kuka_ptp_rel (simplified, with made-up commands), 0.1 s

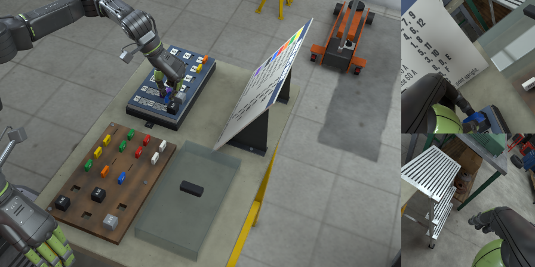R joints 114 36 -73 63 -104 94 -155, 597 -272 283, 0 0 -100, 100 0 0, 96, tips 15 -12 123, 21 106 124, 4 106 125, -13 107 122, -28 104 102. L joints 100 70 -82 103 75 -78 39, 513 362 102, -1 0 -100, -100 -9 1, 0, tips 15 -36 124, 16 -55 126, 6 -45 63, -10 -42 56, -22 -42 51. Torso joints 245. Camera 1019 -614 1138, -26 63 -73, 89 45 7

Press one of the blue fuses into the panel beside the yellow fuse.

L: PTP_REL {A1 -0.49, A2 1.46, A3 0.58, A4 -2.47, A5 1.05, A6 0.85, A7 -3.95}
L: GRIP(0.1)
